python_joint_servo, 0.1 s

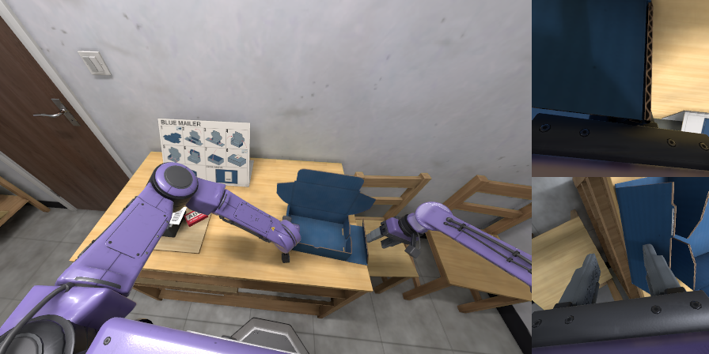R joints 72 69 82 91 -57 -69 35, 483 -343 55, 1 34 -94, 4 94 34, 55. L joints 87 7 52 95 -122 -71 133, 507 -8 29, 60 -2 -80, 5 100 1, 14. Torso joints 800. Base. Head 9 48. Camera 124 12 734, 66 10 -74, 16 -99 0
right.servo_j([1.262, 1.208, 1.431, 1.584, -1.000, -1.204, 0.617])
right.gripper.move(0.055)
left.servo_j([1.518, 0.125, 0.910, 1.652, -2.123, -1.238, 2.317])
left.gripper.move(0.014)
torso.move(0.800)
base.move(0.000, 0.000, 0.000)
head.move(0.157, 0.839)

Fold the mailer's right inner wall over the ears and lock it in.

right.servo_j([1.144, 1.210, 1.528, 1.493, -0.724, -1.176, 0.357])
left.servo_j([1.495, 0.111, 0.898, 1.622, -2.149, -1.238, 2.334])
left.gripper.move(0.013)
